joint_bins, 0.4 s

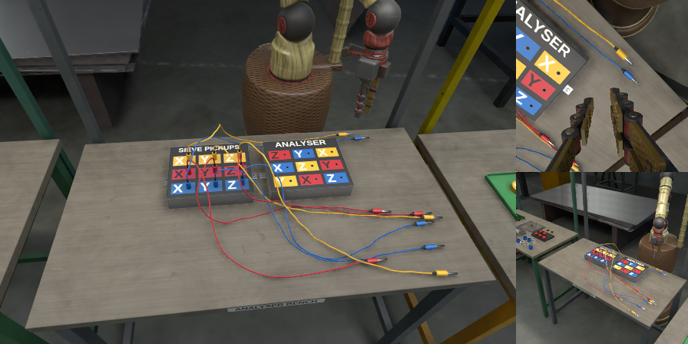R joints -23 -19 36 117 3 43 -25, 376 157 178, 5 6 -100, -71 70 1, 24. Torso joints 184. Base. Camera 1162 -269 809, -66 10 -75, 11 99 3

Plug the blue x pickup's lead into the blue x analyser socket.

125 124 136 136 141 112 66 46 128 128 128 128
